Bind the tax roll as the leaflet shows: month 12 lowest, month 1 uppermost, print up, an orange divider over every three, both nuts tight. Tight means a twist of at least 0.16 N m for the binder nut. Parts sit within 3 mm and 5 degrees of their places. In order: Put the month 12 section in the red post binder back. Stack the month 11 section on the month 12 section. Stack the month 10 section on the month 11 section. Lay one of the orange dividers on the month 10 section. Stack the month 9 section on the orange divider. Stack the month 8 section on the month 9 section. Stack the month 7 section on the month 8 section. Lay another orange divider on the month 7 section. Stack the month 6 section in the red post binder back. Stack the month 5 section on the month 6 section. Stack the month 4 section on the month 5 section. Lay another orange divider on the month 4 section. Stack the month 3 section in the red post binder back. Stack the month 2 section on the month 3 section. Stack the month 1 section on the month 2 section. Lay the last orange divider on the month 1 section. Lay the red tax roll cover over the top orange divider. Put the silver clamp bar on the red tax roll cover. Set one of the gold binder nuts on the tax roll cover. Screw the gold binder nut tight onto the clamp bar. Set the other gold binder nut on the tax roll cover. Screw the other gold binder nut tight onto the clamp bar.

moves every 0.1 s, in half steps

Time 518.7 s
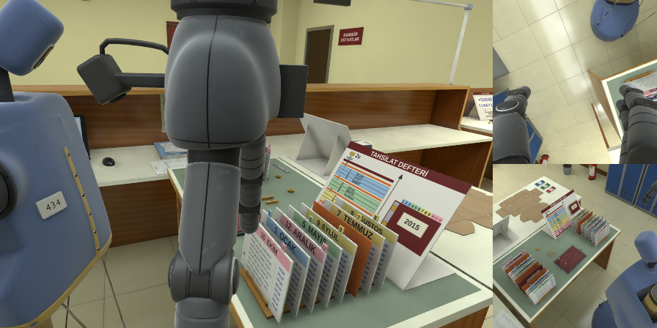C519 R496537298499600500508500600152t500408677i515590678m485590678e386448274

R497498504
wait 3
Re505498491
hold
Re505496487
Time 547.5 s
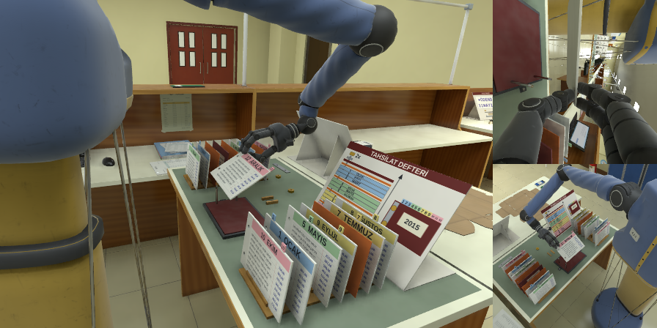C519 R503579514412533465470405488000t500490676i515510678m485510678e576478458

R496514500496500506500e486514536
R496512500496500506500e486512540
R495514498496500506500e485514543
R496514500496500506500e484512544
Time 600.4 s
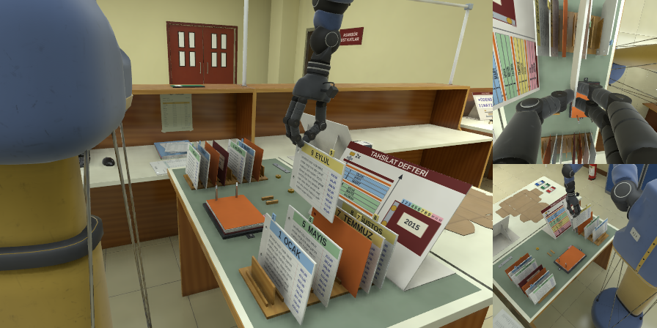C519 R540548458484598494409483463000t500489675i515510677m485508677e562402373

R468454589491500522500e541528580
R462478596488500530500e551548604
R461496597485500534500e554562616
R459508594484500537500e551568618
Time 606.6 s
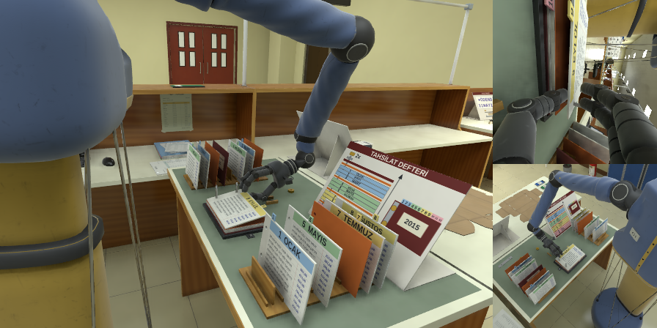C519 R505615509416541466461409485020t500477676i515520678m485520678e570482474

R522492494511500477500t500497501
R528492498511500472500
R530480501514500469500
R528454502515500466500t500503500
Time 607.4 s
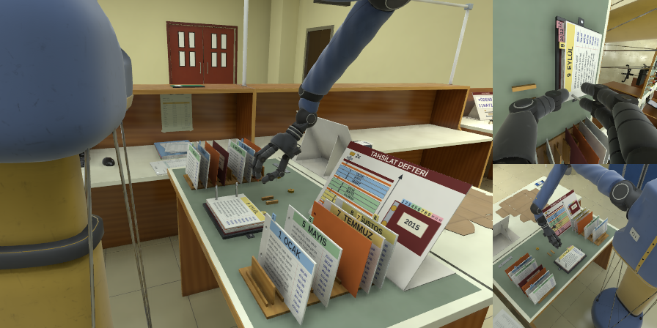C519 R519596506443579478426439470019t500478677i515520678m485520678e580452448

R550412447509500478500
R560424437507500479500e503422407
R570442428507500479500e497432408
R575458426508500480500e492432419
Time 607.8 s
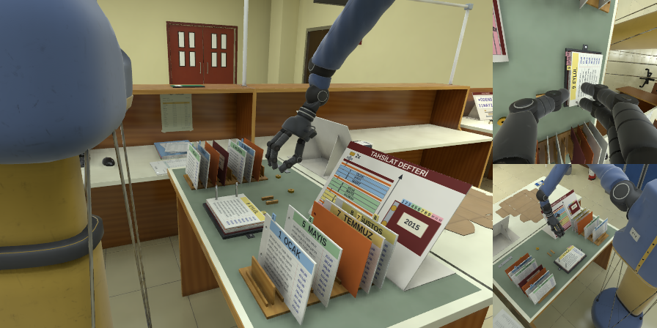C519 R532582494457589483418454467019t500478677i515520678m485520678e581434428

R578466424506500481500e489432423
R582472422506500481500
R580476423508500480500
R582478422507500479500
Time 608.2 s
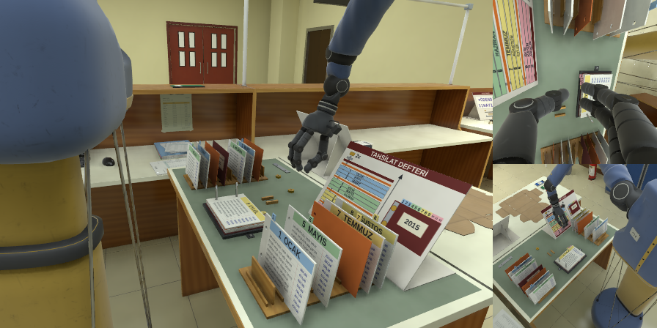C519 R550577478470595489412467465019t500478677i515520678m485520678e578419411

R579480421507500479500
R575484417508500480500e474448433
R570492410506500481500e475458439
R555506404506500484500e477466449
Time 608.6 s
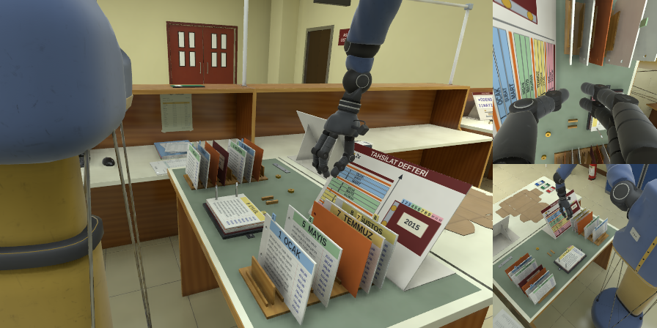C519 R566575460483598493409481463019t500478677i515520678m485520678e572407397

R542522408503502488500e484480463
R525538428503502492500
R509548455502500495500
R499550480
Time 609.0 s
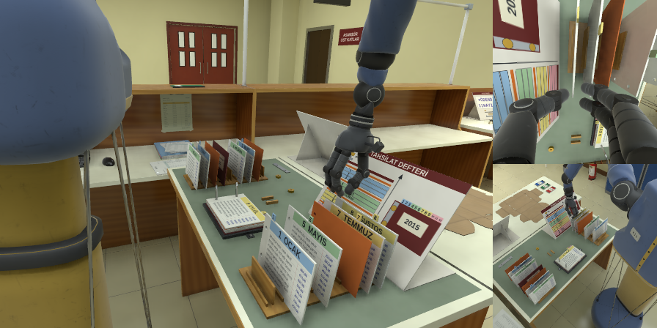C519 R571584447487599495408486464019t500478677i515520678m485520678e570405392

R494538496
hold
hold
R497496499
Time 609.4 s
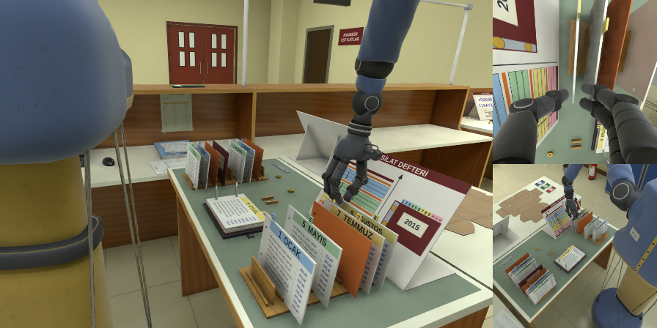C519 R571587446488599495408487464019t500478677i515520678m485520678e571408394

hold
R498500501t500506500i500495500m500496501
R497506504
R498510505500498500500t500506500i500495500m500495500
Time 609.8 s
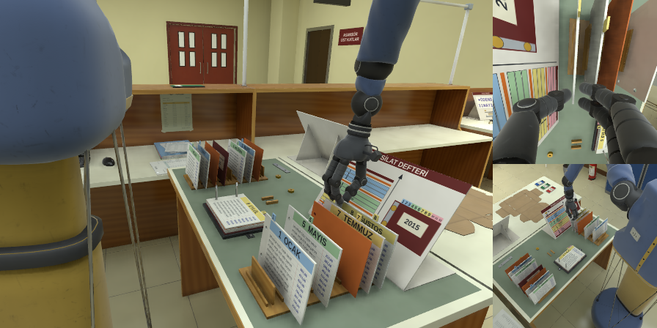C519 R571589447488599495408487464010t500484677i515516678m485517679e572408394

R499510503t500506500i500495500m500494500
R498508501t500506500i500495500m500494500
R498506501t500506500i500494500m500494500
Rt500501499i500499499m500497499
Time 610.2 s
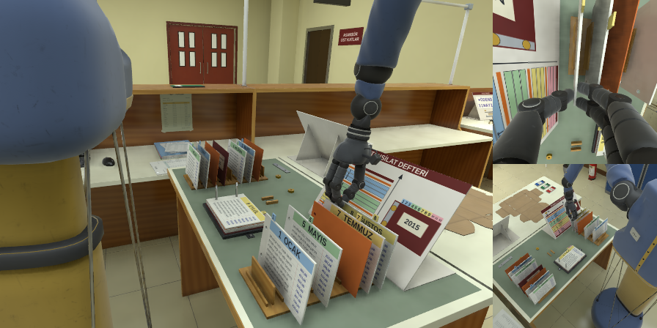C519 R571591447488599495408487463001t500488678i515512679m485512679e573410396

R497500499t500509496i500493497m500493497
Rt500518490i500487493m500486493
Rt500525486i500481491m500481491
hold
Rt500523488
hold
R500498504
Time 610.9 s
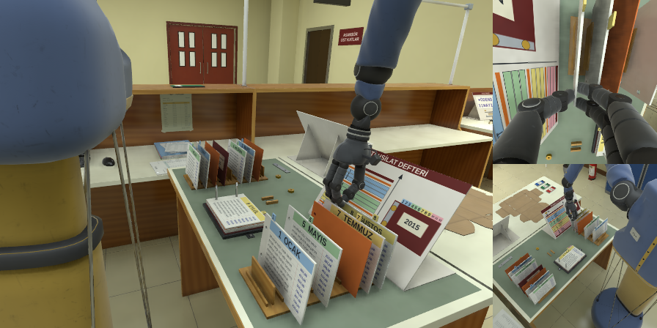C519 R571591447488599495408487463000t500490676i515511677m485510678e573410396

hold
hold
hold
R499476503e497498488
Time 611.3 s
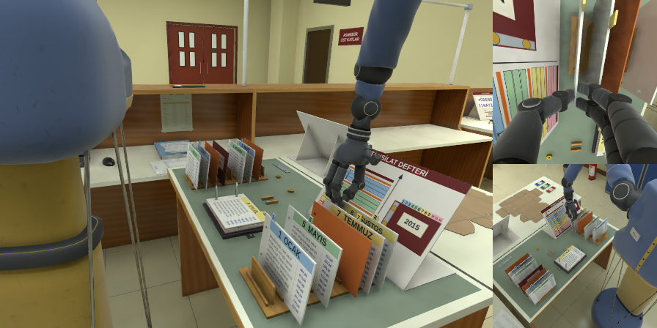C519 R571591447487599495408486463000t500490676i515511677m485510678e573410397

R502454504
R502428508
R499412516
R493406537498500501500e483466484
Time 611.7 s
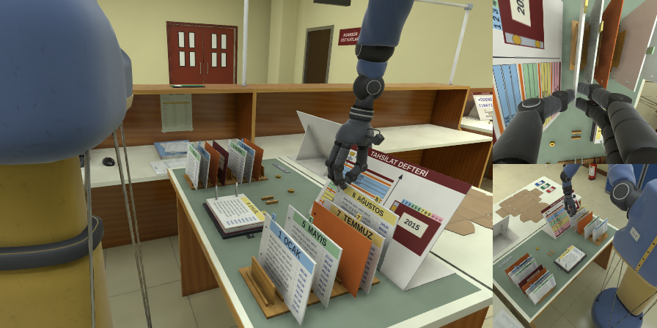C519 R572575450488599495408487463000t500490676i515511678m485510678e569403391

R489406554497500504500e490476494
R485408565e495482503
R486406567497500504500
R483408566497500504500
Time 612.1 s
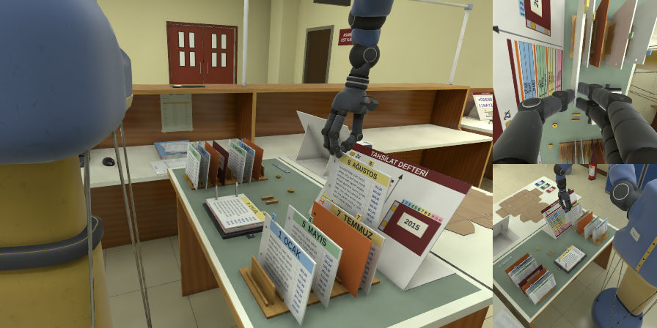C519 R570559462486599495408485463000t500490676i515511678m485510678e566397389

R478412569496500506500
R469434578494500514500
R460458586490500525500e536540574
R452482593487498533500e546564593
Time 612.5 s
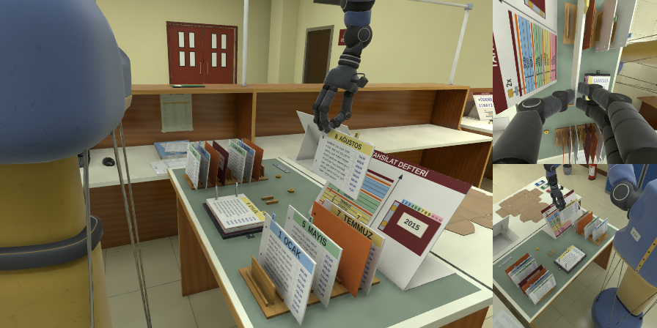C519 R564545477477597491410476464000t500490676i515511678m485510678e568397396

R448498594484500537500e548578608
R443508588483500537500e545586616
R438512584484500537500e539592612
R432522575484500537500
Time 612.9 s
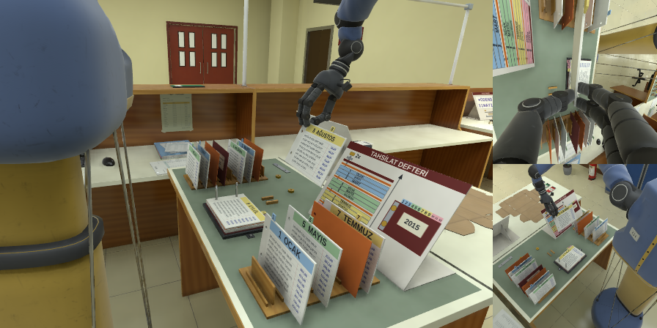C519 R551546498451585480421447468000t500490676i515511678m485510678e577413416

R427532565484500537500
R419546553484500537500
R418558542485500534500
R415564535487500533500
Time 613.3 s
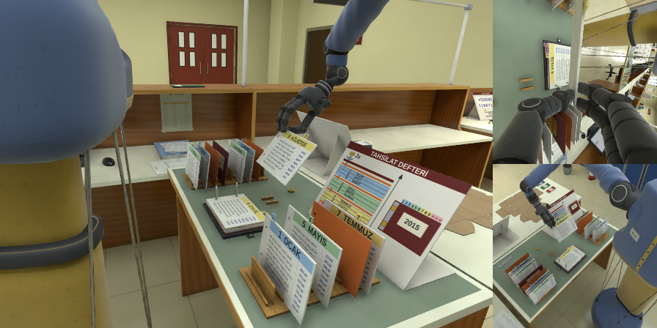C519 R534557509431567472438426475000t500490676i515511678m485510678e581433437

R417566530487500533500
R417568527487500533500
R423568524486500531500
R444554516490500525500
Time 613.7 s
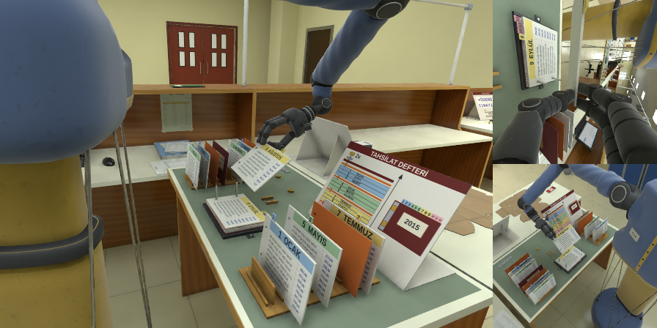C519 R517571515418546466457411483000t500490676i515511678m485510678e579456454

R461538508493500517500
R476526501495500513500
R478526500495500512500e482554545
R477528502493500512500e477552553
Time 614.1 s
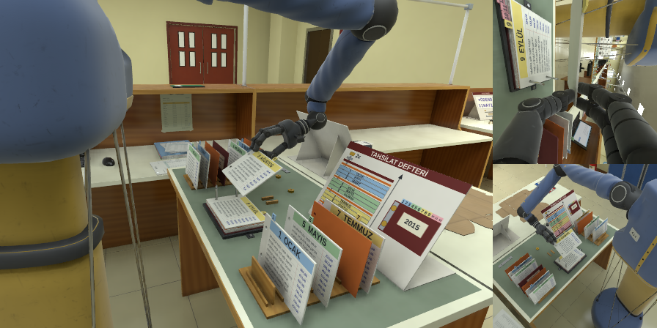C519 R513577516414536465466407487000t500490676i515511678m485510678e576468462

R477526502493500512500e476540556
R480526501495500512500e477526562
R486522498496500511500e477520562
R488522497496500511500e473522567
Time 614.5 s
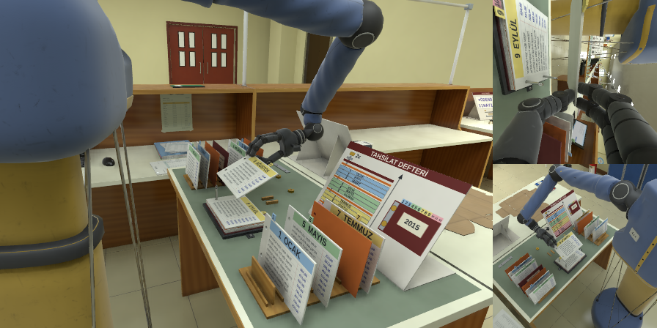C519 R509583516411527464475404490000t500490676i515511678m485510678e573473472

R484524494494500510500e469524569
R484522494494500510500e466520577
R485522496495500512500e456518588
R483524497495498512500e445518601
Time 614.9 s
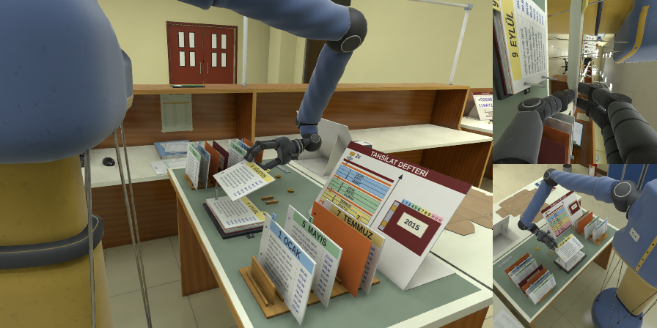C519 R508587516409519463482402494000t500490676i515511678m485510678e567476484

R482528495495498512500e435514614
R481526494495500512500e426512621
R484522494495500512500
R482526495495500512500
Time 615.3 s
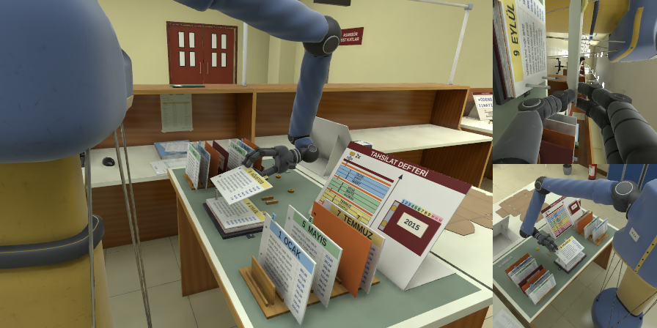C519 R506594516408509463492400498000t500490676i515511678m485510678e556478504

R481528494495500512500e450522562
R485530492493500512500e461532539
R489520492495500509500e471526527
Re485514514
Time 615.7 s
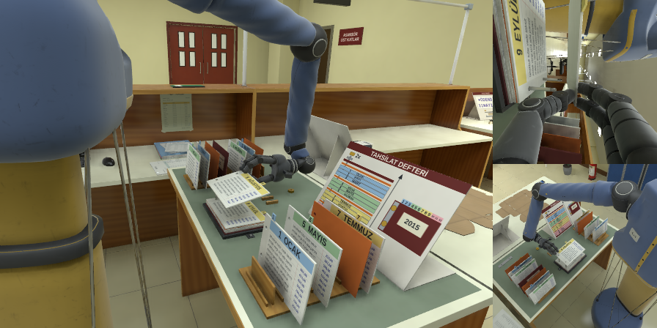C519 R503599516407500462500400501000t500490676i515511678m485510678e548483513

hold
hold
hold
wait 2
R496496495
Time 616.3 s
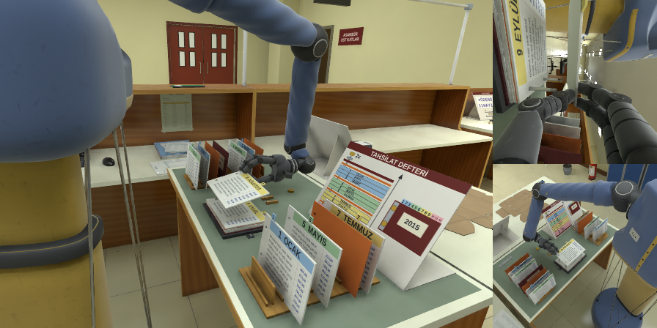C519 R503599516407501462499400501000t500490676i515511678m485510678e548483512

R495496494
hold
hold
hold
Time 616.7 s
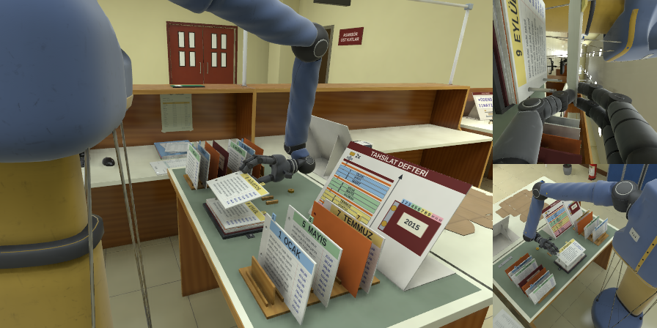C519 R503599515407501462499400501000t500490676i515511678m485510678e549483512

R496508497498498501500t500522488m500480490
R496518497e482522513
R495524498e487526506
R496522497e491526500
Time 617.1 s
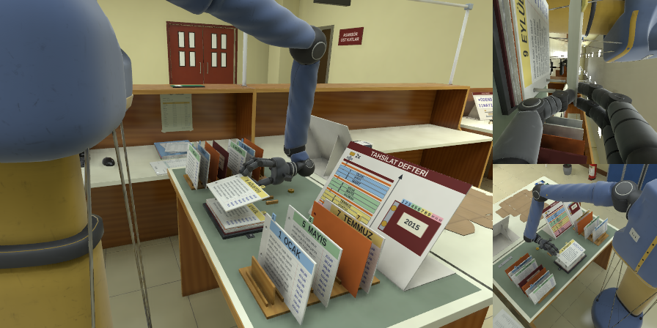C519 R503603516408500462500400501000t500490676i515511678m485510678e548485512

R496522497e487528502
R498522496e489526501
R496524497e489528501
R496520495
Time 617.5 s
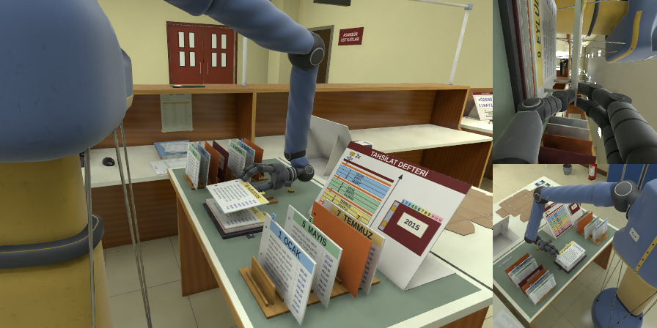C519 R503608516408500461500400501000t500490676i515510678m485510678e546490512

R496512495
hold
hold
hold
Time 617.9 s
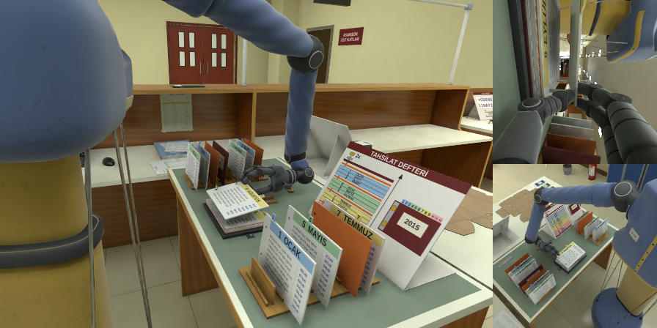C519 R503610516408500462500400501000t500491676i515510678m485511678e546491511

R493500495505500491500t500511495i500490496m500490496e518496478
R493504495508500480500t500499500i500499500m500499500e542486450
R494506492510500475500t500498500i500501500m500501500
R495508489511500472500t500497500i500503500m500501499
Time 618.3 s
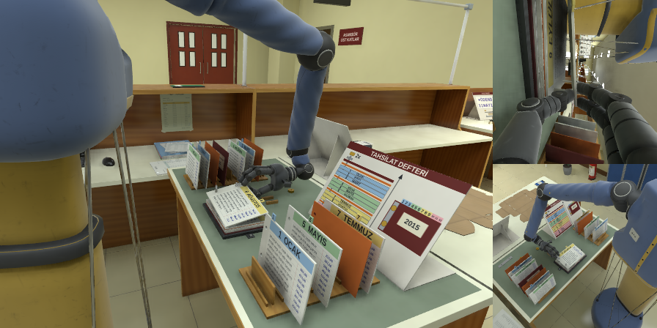C519 R503612515408511462489401497001t500488676i515511678m485513679e554489502

R500508482512500470500t500497500i500505500m500502499
R510508471513500467500t500492500i500508500m500507500
R515504468514500469500t500491500
R518496478512502474500t500492500
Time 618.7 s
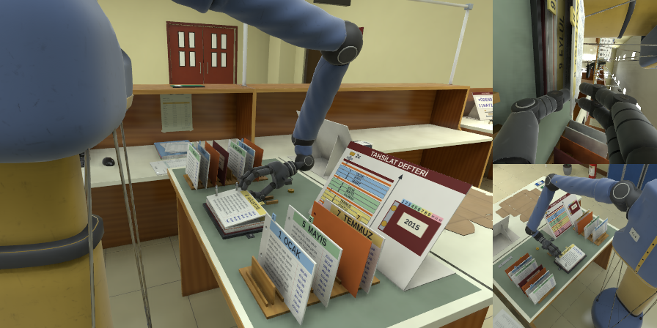C519 R504615511414534463468406488015t500480676i515518678m485518678e567483482

R520490490510502475500t500495500
R527490496511500472500t500496501
R531480500514500469500
R526456503515500468500t500501500
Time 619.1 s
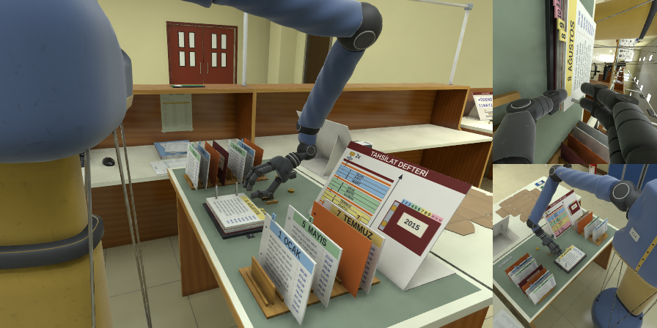C519 R510613510422553467451415481022t500475677i515519678m485520678e573473470

R522434500516500465500t500503500
R522418491518500464500
R525414474516500465500t500502500
R530410456514500469500
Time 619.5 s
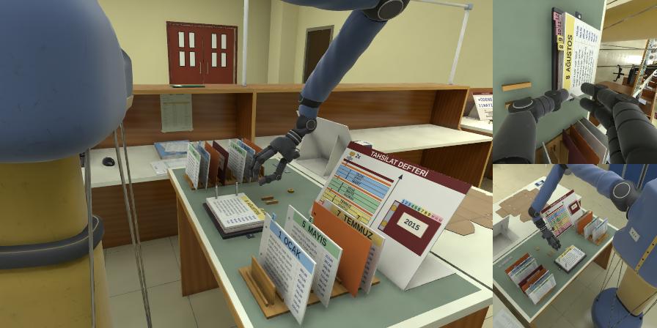C519 R516599509438574474431433472020t500478677i515519678m485520678e580455451

R535412440511500472500
R545424429510500475500
R555440422508500476500
R562454418509500478500e495434398
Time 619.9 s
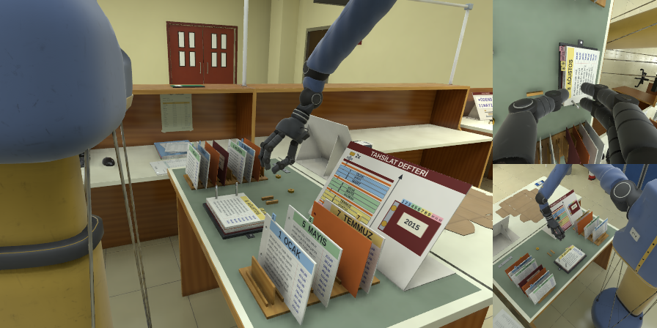C519 R526583495454587481420451467019t500478677i515519678m485520678e581438428

R565464415507500479500e490440398
R567472414508500480500
R571476412507500479500
R571476414507500479500
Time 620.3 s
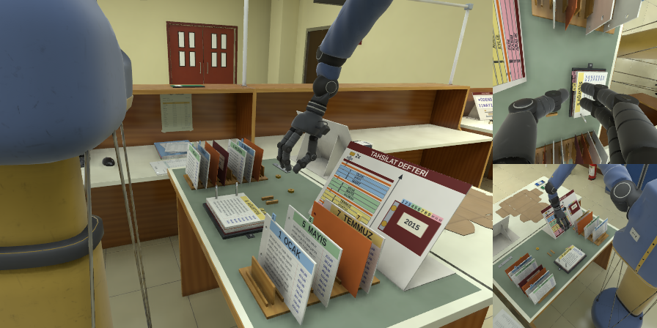C519 R541577477468594487413466464019t500478677i515520678m485520678e578424406

R567480414508500480500e472444420
R565484410508500480500e469448419
R561492406506500481500e468454426
R550506402506500484500e470462439
